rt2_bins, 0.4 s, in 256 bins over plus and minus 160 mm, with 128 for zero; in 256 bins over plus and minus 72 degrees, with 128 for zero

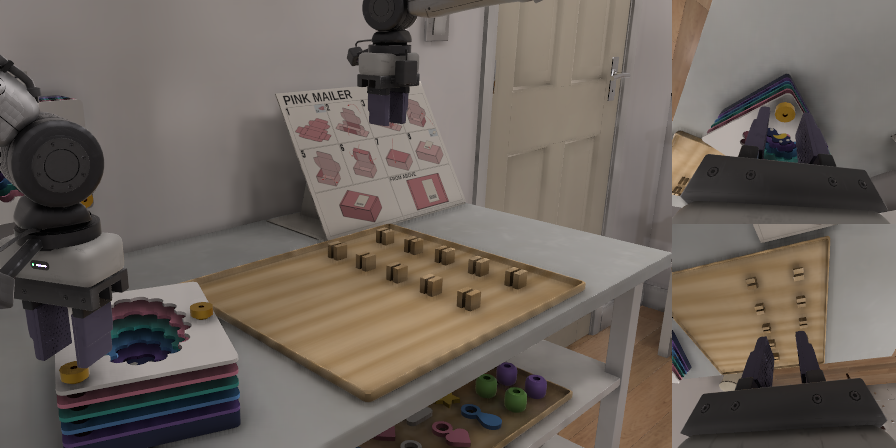R 67 -281 246, 0 1 -100, -21 -98 -1, 30. L 8 367 116, 0 0 -100, 95 30 0, 34. Base. Camera -508 675 400, 55 -78 -29, -81 -58 0

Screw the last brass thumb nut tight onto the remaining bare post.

0 128 128 128 128 128 128 174 120 103 165 128 128 199 94 128 128 128
